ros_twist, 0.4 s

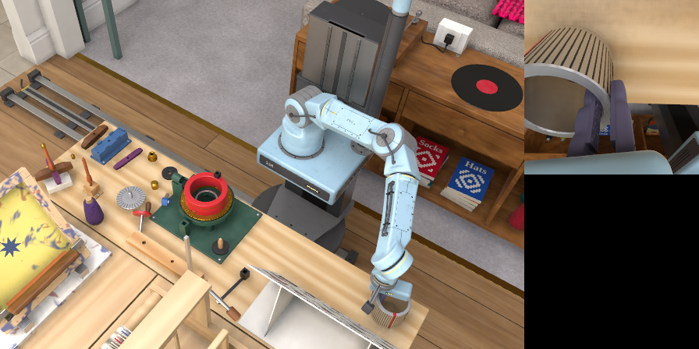R 468 506 77, 0 0 -100, 28 -96 0, 10. Base. Camera 1236 607 1423, -53 -35 -77, -58 81 4

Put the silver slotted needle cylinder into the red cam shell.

twist: {linear: {x: 0.001, y: -0.023, z: 0.065}, angular: {x: 0.01, y: 0.00, z: -0.03}}
gripper: {position: 0.000}
cmd_vel: {linear: {x: 0.000, y: 0.000}, angular: {z: 0.000}}
